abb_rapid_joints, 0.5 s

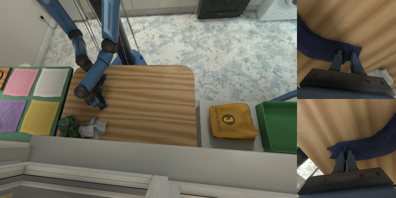R joints -31 1 108 0 -109 135, 383 -33 161, 1 0 -100, 97 -24 1, 11. L joints -22 33 62 0 -95 -29, 586 11 162, 0 0 -100, 78 62 0, 29. Torso joints 638. Base. Camera 828 481 1028, -31 -13 -94, -7 99 -12
T_ROB_R: MoveAbsJ [-31.3,0.6,108.1,-0.4,-108.5,135.1], vmax, fine, tool0;
T_ROB_R: g_MoveTo 11.1;
T_ROB_L: MoveAbsJ [-22.1,32.6,62.5,0.0,-95.1,-29.5], vmax, fine, tool0;
T_ROB_L: g_MoveTo 29.3;
Set_torso [637.8];
Set_base [0.0,0.0,0.0];

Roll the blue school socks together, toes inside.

T_ROB_R: MoveAbsJ [-32.6,-0.7,110.7,-0.7,-109.4,136.4], vmax, fine, tool0;
T_ROB_R: g_MoveTo 42.2;
T_ROB_L: MoveAbsJ [-21.1,33.5,62.0,0.0,-95.6,-30.5], vmax, fine, tool0;
T_ROB_L: g_MoveTo 42.3;
Set_base [0.0,-0.1,0.0];
